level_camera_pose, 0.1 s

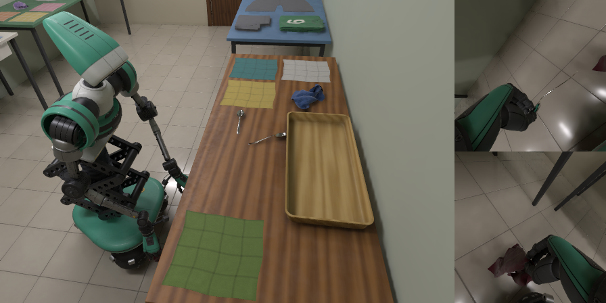R -394 1391 843, 2 95 32, 22 31 -92, 0, tips 17 45 121, 22 57 125, 5 52 124, -12 50 122, -27 87 110. L -310 1362 1196, -26 95 17, -92 -30 26, 0, tips 16 -43 123, 20 -56 126, 4 -54 125, -12 -58 122, -28 -52 109. Base. Camera 1680, -2 66 75, 100 3 0
R401848461502595532522531408000t500500500i500500500m500500500r500500500l500500500 L422841549474595517408470526000t500500500i500500500m500500500r500500500l500500500 B500500500

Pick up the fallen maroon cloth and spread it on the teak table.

R401842461502595532522531407000t501517492i498485494m500496498l500502500 L422835549474595517408470526000t503480491i500515494m500504498r499501500
